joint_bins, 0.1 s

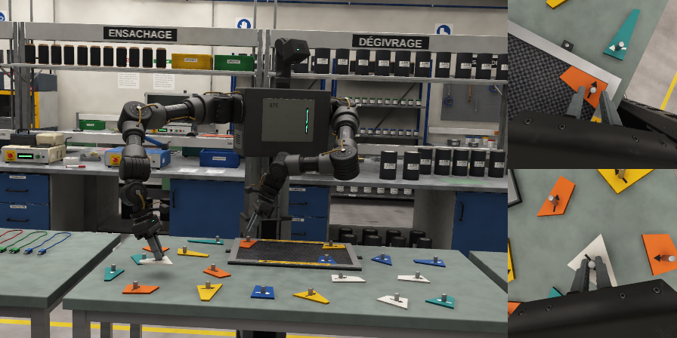R joints 83 67 -124 75 -34 26 -139, 478 -537 65, 17 37 -91, 91 -41 0, 13. L joints 63 -15 -110 109 -60 -39 -72, 202 -158 67, -4 -41 -91, -100 8 0, 28. Torso joints 891. Base. Camera 2172 -731 581, -95 28 -14, 28 96 4

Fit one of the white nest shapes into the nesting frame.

127 130 132 146 129 113 139 0 131 138 128 136 127 130 129 66 128 128 128 128
